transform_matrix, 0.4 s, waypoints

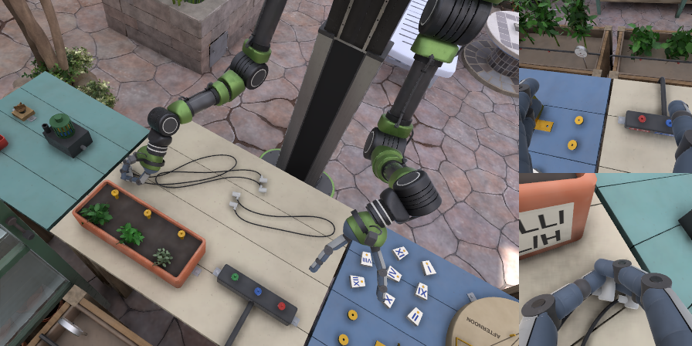R 648 -404 33, 50 -53 -69, -40 -84 36, 0, tips 0 -8 143, 12 -2 144, -12 15 147. L 676 303 302, 75 19 -63, 13 -98 -14, 126, tips 0 75 145, 12 -74 147, -12 -74 147. Base. Camera 1002 154 1006, -53 -18 -83, -51 85 14
right matrix: 0.771 -0.396 0.498 0.648 -0.093 -0.845 -0.527 -0.404 0.630 0.360 -0.688 0.033; gripper: 0.000; thumb: 0.000 -0.008 0.143; index: 0.012 -0.002 0.144; middle: -0.012 0.015 0.147
left matrix: 0.645 0.133 0.753 0.676 -0.019 -0.982 0.190 0.303 0.764 -0.137 -0.630 0.302; gripper: 0.126; thumb: 0.000 0.075 0.145; index: 0.012 -0.074 0.147; middle: -0.012 -0.074 0.147
base: 0.000 0.000 0.000

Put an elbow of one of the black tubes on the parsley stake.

right matrix: 0.734 -0.160 0.660 0.649 0.361 -0.731 -0.579 -0.389 0.575 0.663 -0.479 0.081; thumb: 0.000 -0.005 0.143; middle: -0.012 0.009 0.145
left matrix: 0.644 0.133 0.753 0.676 -0.018 -0.982 0.189 0.303 0.765 -0.135 -0.630 0.302
